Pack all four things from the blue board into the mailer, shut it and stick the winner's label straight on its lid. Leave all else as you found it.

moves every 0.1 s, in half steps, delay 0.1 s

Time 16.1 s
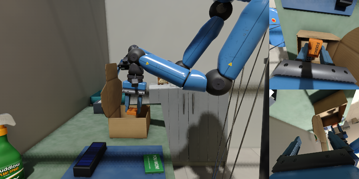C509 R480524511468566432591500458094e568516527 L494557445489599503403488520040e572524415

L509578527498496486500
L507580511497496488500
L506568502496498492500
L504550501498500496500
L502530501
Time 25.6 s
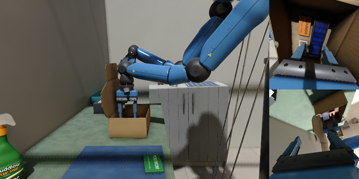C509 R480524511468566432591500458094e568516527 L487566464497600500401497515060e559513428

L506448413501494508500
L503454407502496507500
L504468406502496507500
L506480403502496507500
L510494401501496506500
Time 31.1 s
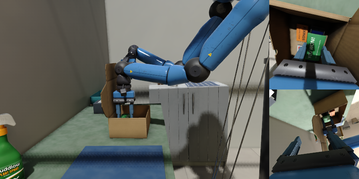C509 R480524511468566432591500458094e568516527 L484569460500600500401500516050e557512426

L500516500500500500512
hold
L500500500
hold
hold
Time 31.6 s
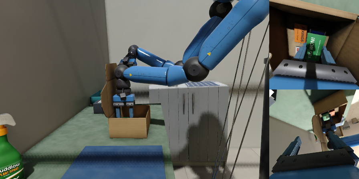C509 R480524511468566432591500458094e568516527 L484573460500600500401500516055e556512426

hold
hold
hold
R500508503500500500460 L501490498
R501518506500500500460 L502478494503500500500
R501526506500500500460 L505464484511496499500
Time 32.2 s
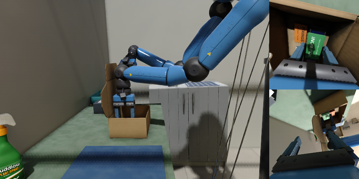C509 R480525512468566432591500458094e568516527 L484572460500600500401500516062e556512426

R498530506 L509454469517494498472
R498526503 L510450452524492499500
R499520502500502500460 L509448438530490498500
R499510502500502500465 L503450428531488499500
R500502500 L497454423531488499500
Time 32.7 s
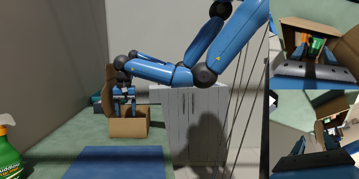C509 R479532513468566432590500457054e570518527 L486559450500598518400498510058e561517416

L493456420531488499500
L487456420533488501500
L480458423533488501500
L472458426530488501500
L456456439531490499500
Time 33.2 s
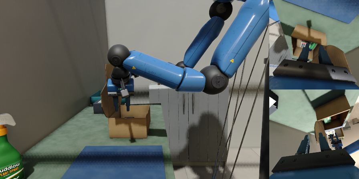C509 R479533513468566432590500457033e570518527 L483547428496588548400497497034e561519401

L444452455533492501500
L438452476530494501500
L438456494528496500500
L452468505521496499500
L468480508513498500500
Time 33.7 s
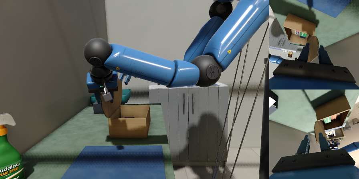C509 R479533513468566432590500457033e570518527 L468534418492570571401499490034e549509390

L485488506
hold
hold
hold
R498506493500498500500 L501506508500502500500
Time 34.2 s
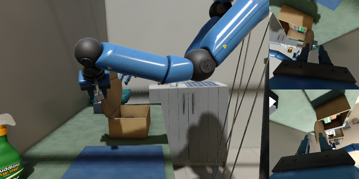C509 R479533513468566432590500457033e570518527 L463531419492566575401500489034e546506389

R497514485500494500500 L502514517500504500500
R497524475500492500500 L503524531500508500500
R498532468500490500500 L507534542500512500500
R498536460500492500500 L511536544500512500500
R501534460502494501466 L513534541500508500466
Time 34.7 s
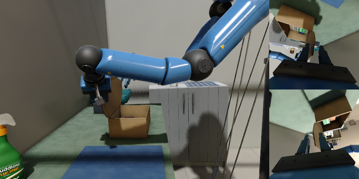C509 R478538508472566430593500463033e569517525 L464537425496566575400500495034e545506392

R504526470502496501500 L513526531500504500500
R505516478500498500500 L511516519
L507508508500502500500
hold
R500500500
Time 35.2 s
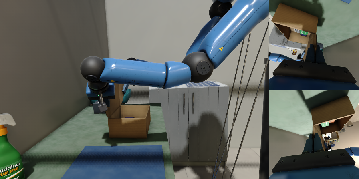C509 R479544500474566429594500466007e570519522 L467543432500565576400500500007e547508396

L500502500500498500500
R501500498500506500500 L503502500500494500500
R504500498500512500500 L504502501500488500500
R505500497500522500500 L509502502500478500500
R508500493500532500500 L512502502500468500500
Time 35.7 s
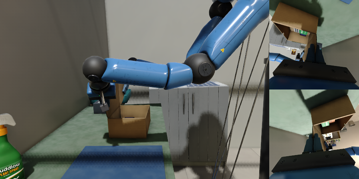C509 R479544500471566430593500462006e572520521 L467543432497565576400500496006e549510396

R511500493500536500500 L513502503500464500500
R511500493500538500500 L515502504498462499500
R509500492500540500500 L513502506498462499500
R509500492500538500500 L512502507498462499500
R507500491500538500500 L512502507498462499500
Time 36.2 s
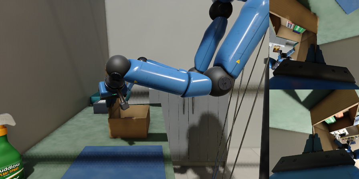C509 R482544498450566444575500433006e587527515 L471543433472565570407500463006e565521398

R506500489500538500500 L511502509500462500500
R507500488500538500500 L512502510498462499500
R507500488500538500500 L511502512498462499500
R506500489500536500500 L511502512500462500500
R504500488500536500500 L508502512498464499500
